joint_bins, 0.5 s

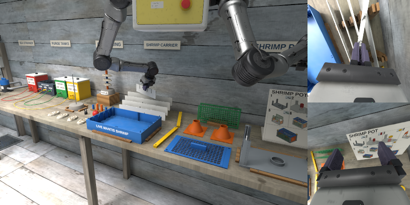R joints -41 6 70 123 71 -62 145, 132 -595 408, 76 -22 -61, -28 -96 -1, 94. L joints 17 34 -63 104 3 -92 -71, 386 220 205, 33 37 -87, 75 -66 0, 3. Torso joints 672. Base. Camera -882 -106 532, 93 19 -32, 20 -98 0

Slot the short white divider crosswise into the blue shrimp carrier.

128 128 128 128 128 128 128 255 98 179 81 167 79 192 99 0 128 128 128 128
